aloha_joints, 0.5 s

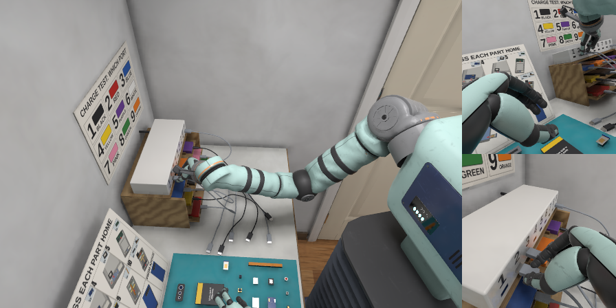R joints 29 11 7 93 3 -114 146, 550 -402 195, 61 -14 -78, -27 -96 -4, 2, tips 12 28 104, 13 49 105, 6 37 53. L joints 44 36 -67 94 13 -8 79, 456 -46 143, 3 -72 -69, -78 42 -47, 26, tips 13 -20 104, 18 -58 105, 4 -58 105. Torso joints 325. Base. Camera 509 192 875, -14 -69 -71, -98 19 0
[0.766, 0.629, -1.172, 1.642, 0.224, -0.134, 1.377, 0.32, 0.013, -0.020, 0.104, 0.018, -0.058, 0.105, 0.004, -0.058, 0.105, 0.513, 0.195, 0.121, 1.623, 0.044, -1.986, 2.547, 0.03, 0.012, 0.028, 0.104, 0.013, 0.049, 0.105, 0.006, 0.037, 0.053, 0.325, 0.000, 0.000, 0.000]

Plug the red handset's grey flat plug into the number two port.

[0.771, 0.627, -1.175, 1.635, 0.225, -0.129, 1.377, 0.32, 0.013, -0.020, 0.104, 0.018, -0.059, 0.105, 0.004, -0.058, 0.105, 0.533, 0.198, 0.135, 1.592, 0.056, -1.973, 2.546, 0.00, 0.018, 0.059, 0.089, 0.019, 0.020, 0.088, 0.006, 0.037, 0.053, 0.325, 0.000, 0.000, 0.000]
